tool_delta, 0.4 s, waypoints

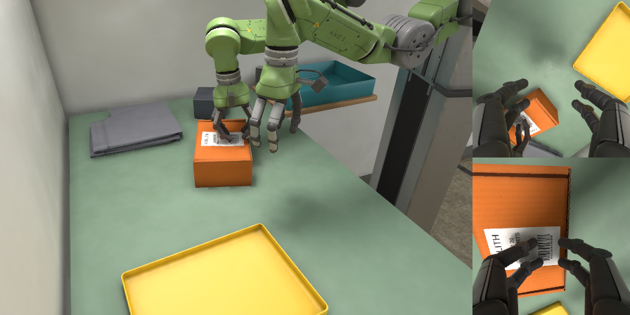R 1 445 811, 13 99 1, 99 -13 5, 30, tips 18 -28 144, 18 18 143, -18 18 143, -18 -22 143. L 81 341 618, 0 100 0, -53 0 -85, 73, tips 18 45 147, 18 -45 147, -18 -44 146, -18 44 146. Base. Camera 540, 0 54 84, 100 0 0

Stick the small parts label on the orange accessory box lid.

R500485484514500500537t500487502i500523504m500523504r500480503 L501499499500500500499t500500500i500501499m500500500r500500500 B500500500
